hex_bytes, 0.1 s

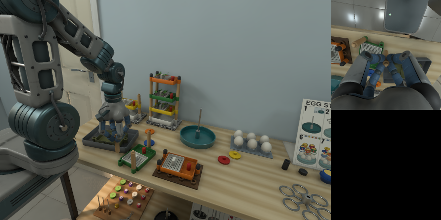R -178 403 593, 0 100 0, -53 -1 85, 13, tips 0 -15 157, 16 0 157, 0 16 157, -16 0 157. Base. Camera 529, 2 42 91, 100 -4 0

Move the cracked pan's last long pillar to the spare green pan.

8007AD839800800800FFF800800800800800800800800800800800800800800800
